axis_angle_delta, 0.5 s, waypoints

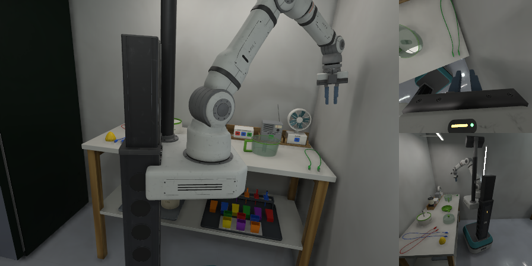R 616 208 323, 15 -9 -98, 83 -53 18, 19. Base. Camera -70 -689 452, 13 95 -30, 99 -12 6

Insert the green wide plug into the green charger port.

position: 0.0 0.0 -12.3
base: 0.0 0.0 0.0
